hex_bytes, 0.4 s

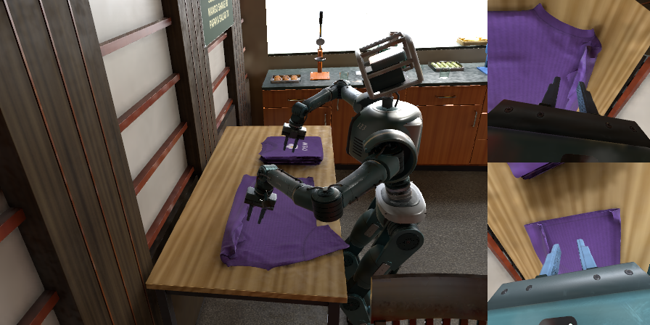R 164 827 1702, -26 97 4, 96 26 -14, 33. L -24 865 1191, -30 95 4, -95 -30 12, 33. Base. Camera 1811, -3 46 89, 100 7 0

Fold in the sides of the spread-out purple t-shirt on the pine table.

800800800800800800B3E7D080484F80180398672A800800800
